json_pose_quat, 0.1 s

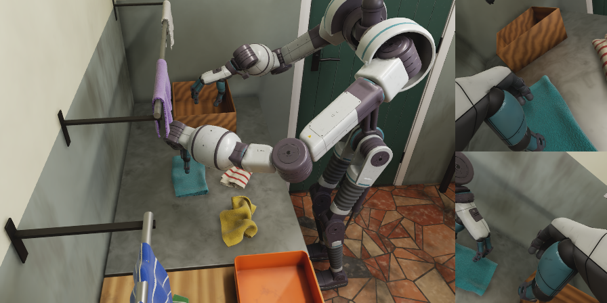R 620 -138 1064, 26 0 -97, 97 0 26, 64, tips 22 16 153, 30 100 155, 6 100 155. L 721 41 878, -1 -1 -100, -1 100 -1, 76, tips 22 -10 153, 30 -106 155, 6 -106 155. Base. Camera 666 1351 1913, -7 -79 -60, -100 10 -1
{"right": {"position": [0.620, -0.138, 1.064], "rotation": [0.093, 0.702, 0.700, 0.094], "gripper": 0.064, "thumb": [0.022, 0.016, 0.153], "index": [0.030, 0.100, 0.155], "middle": [0.006, 0.100, 0.155]}, "left": {"position": [0.721, 0.041, 0.878], "rotation": [0.003, 0.007, -1.000, 0.003], "gripper": 0.076, "thumb": [0.022, -0.010, 0.153], "index": [0.030, -0.106, 0.155], "middle": [0.006, -0.106, 0.155]}, "base": [0.000, 0.000, 0.000]}

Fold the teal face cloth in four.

{"right": {"position": [0.620, -0.138, 1.065], "thumb": [0.021, 0.015, 0.153]}, "left": {"position": [0.720, 0.041, 0.872], "rotation": [0.002, 0.012, -1.000, -0.002]}}
